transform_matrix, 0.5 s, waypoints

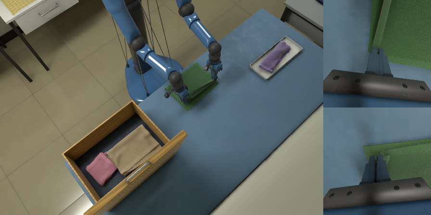R 628 -161 880, 24 7 -97, -97 1 -24, 7. L 630 98 880, 25 -15 -96, -97 0 -25, 3. Base. Camera 1214 -689 2425, -37 23 -90, 64 77 -7
right matrix: 0.012 -0.971 0.239 0.628 -0.997 0.006 0.075 -0.161 -0.074 -0.240 -0.968 0.880; gripper: 0.007
left matrix: -0.037 -0.968 0.249 0.630 -0.989 0.000 -0.146 0.098 0.141 -0.252 -0.957 0.880; gripper: 0.003
base: 0.000 0.000 0.000

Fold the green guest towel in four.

right matrix: 0.013 -0.939 0.343 0.592 -0.997 0.012 0.070 -0.162 -0.070 -0.343 -0.937 0.925
left matrix: -0.045 -0.938 0.343 0.592 -0.991 -0.001 -0.133 0.097 0.126 -0.346 -0.930 0.924; gripper: 0.000
